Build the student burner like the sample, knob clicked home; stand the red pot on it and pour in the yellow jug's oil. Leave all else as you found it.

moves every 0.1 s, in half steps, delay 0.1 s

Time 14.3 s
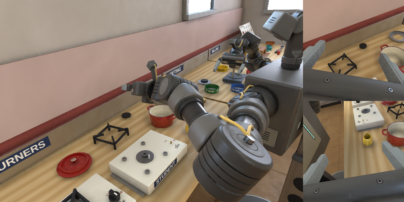C526 R591588500445542427420498559110e665602578 L483577437454531583587534535110e531562319

hold
R500496500 L500496500
R500488500e500490500 L500488500e500490500
R500478500e500478500 L500478500e500478500
R500466500e502466500 L502468500e500466500
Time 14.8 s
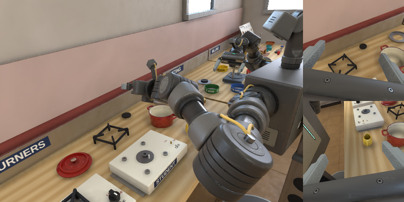C526 R590586500445542427420498559110e664601578 L483575437454531583587534535110e531562319

R502458500e500458500 L502458500e500458500
R502448500e498450501 L500448500e500452500
R500448500e498450501 L500446500e500452500
R500452500e498452500 L500452500e500454500
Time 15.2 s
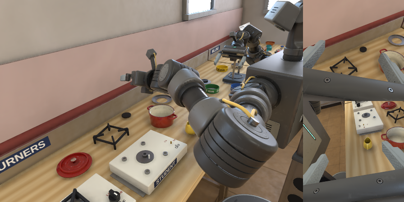C526 R591577500445542428420498560110e664593578 L483566437454531583587534535110e531554319

R500454498e500454500 L500454500e500454500
R500454498e500454500 L500452500e500454500
R500454500e500454500 L500452500e500454500
R500458500e500458500 L500458500e500456500
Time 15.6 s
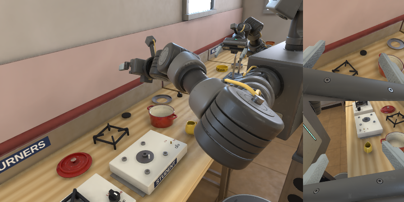C526 R590567500445542427420498559110e664583578 L483557437454531583587534535110e531544319

R500456500e500456500 L500456500e500456500
R500458500e500458500 L500458500e500458500
R500458500e500458500 L500458500e500460500
R502460500e500462500 L500460500e500462500
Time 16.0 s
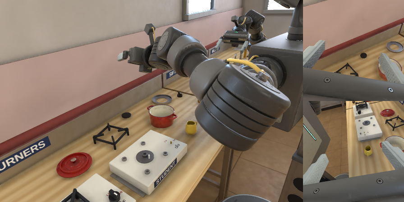C526 R590559500445542427420498559110e664574578 L483548437454531583587534535110e531535319

R502460500e500462500 L500460500e500462500
R500462500e500462500 L500462500e500462500
R500462500e500460500 L500460500e500460500
R500460500e500460500 L500460500e500460500
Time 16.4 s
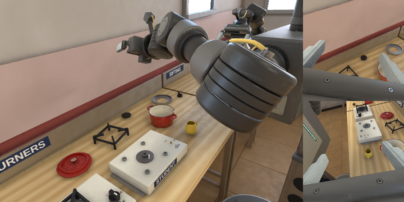C526 R591551500445542427420498559110e664567578 L483540437454531583587534535110e531527319

R500460500e500460500 L500460500e500460500
R500462500e500462500 L502464500e500462500
R500464500e502464500 L502464500e500462500
R500462500e500464500 L500462500e500462500
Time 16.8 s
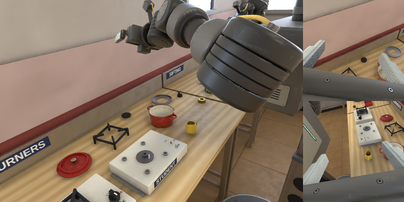C526 R590543500445542427420498559110e664558578 L483532437454531583587534535110e531519319

R500462500e500462500 L500460500e500462500
R500468500e502466499 L500466500e500464498
R502478500e504476499 L500478500e499472498
Re502488499
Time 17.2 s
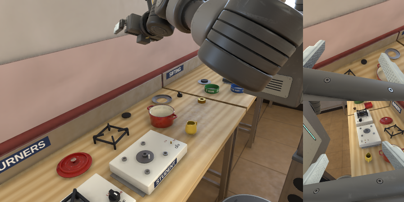C526 R590536500445542427420498559110e664551578 L483525437454531583587534535110e531512319

R500498500
hold
hold
hold
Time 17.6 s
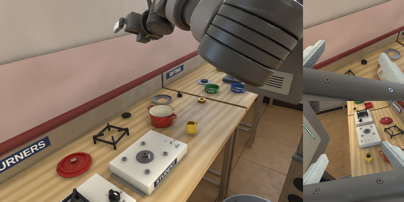C526 R590536500445542427420498559110e665550578 L483525437454531583587534535110e531510319

hold
B500500502
B500500510
B500500521
L501500496 B500500532
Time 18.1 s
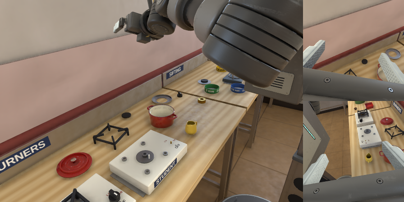C526 R589535499447542426419498558110e663550578 L483525434453531582586534537110e532510318

B500500542
B500500552
R499498498 L501498496 B500500559
B500500566
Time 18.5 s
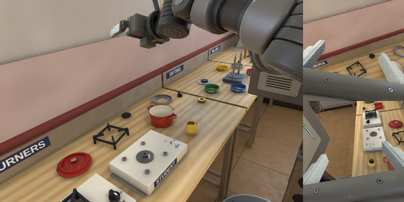C526 R580535492457542420411498546110e645550580 L483525413442531575581534548110e547510306

B500500571
R500500498 L500500498 B500500575
B500500578
B500500579
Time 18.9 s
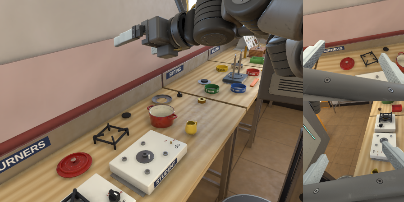C526 R567535478476542412403498526110e612550578 L491525380427531561568534565110e575510290

B500500578
B500500578
B500500573
B500500567
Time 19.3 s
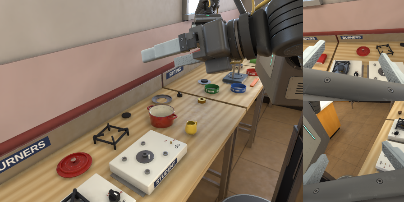C526 R558535460497542409400498502110e577550568 L506525347415531542551534579110e610510279

B500500561
B500500554
B500500544
B500500534
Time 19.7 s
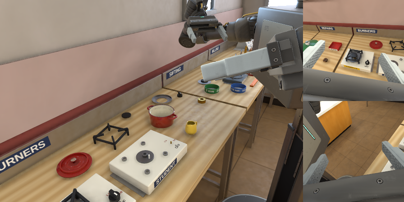C526 R554535446513542410401498485110e552550555 L523525325409531526536534587110e639510277

L497498503 B500500524
R499500504 B500500513
L497500503
hold
